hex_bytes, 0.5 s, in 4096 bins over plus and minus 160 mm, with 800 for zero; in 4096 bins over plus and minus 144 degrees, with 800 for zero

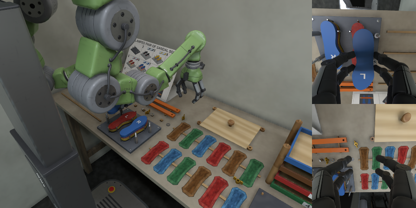R 147 529 789, 0 100 0, 74 0 -67, 55, tips 18 -36 146, 18 35 146, -18 36 147, -18 -36 147. L -188 590 813, 0 100 1, -74 -1 67, 36, tips 18 27 145, 18 -26 145, -18 -29 146, -18 31 146. Base. Camera 709, -1 59 81, 100 1 0

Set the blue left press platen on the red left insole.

8048008028008008008E88008008008008008008008008008008008008DA73CA28800800800D40800800800800800800800800800800800800800800800
